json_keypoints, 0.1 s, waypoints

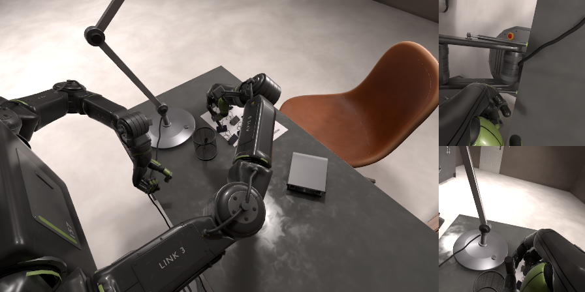R 523 136 224, -35 26 -90, 25 95 18, 1, tips 18 34 106, 19 56 108, 7 45 63, -11 43 56, -22 42 51. L 304 96 73, 36 -62 -70, 77 -23 60, 16, tips 18 -25 106, 17 -69 108, 7 -43 74, -10 -40 66, -22 -39 59. Camera 247 -363 774, 32 54 -78, 82 -57 -7
{"right": {"points": [566.0, 104.8, 332.1, 520.8, 126.0, 222.5, 526.1, 146.1, 226.2], "thumb": [17.9, 34.3, 106.3], "index": [19.5, 56.0, 108.3], "middle": [6.7, 44.8, 63.0], "ring": [-10.6, 43.2, 55.9], "little": [-22.2, 41.9, 51.1]}, "left": {"points": [260.9, 170.4, 156.6, 317.5, 91.6, 83.7, 289.9, 99.8, 62.2], "thumb": [17.5, -25.1, 106.5], "index": [17.1, -68.9, 107.8], "middle": [6.5, -43.2, 73.8], "ring": [-9.9, -40.0, 65.9], "little": [-21.7, -39.5, 59.4]}}

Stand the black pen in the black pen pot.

{"right": {"points": [546.5, 122.1, 317.6, 478.4, 151.4, 222.8, 484.7, 170.1, 226.1], "thumb": [18.5, 38.7, 104.2], "index": [19.9, 52.0, 106.2], "ring": [-9.8, 42.6, 55.4], "little": [-21.7, 41.9, 51.1]}, "left": {"points": [261.0, 170.1, 156.3, 317.9, 91.2, 83.7, 289.5, 99.7, 61.6], "thumb": [17.8, -24.8, 106.1], "middle": [6.5, -43.2, 73.9], "ring": [-9.9, -40.0, 65.6], "little": [-21.4, -39.5, 59.5]}}
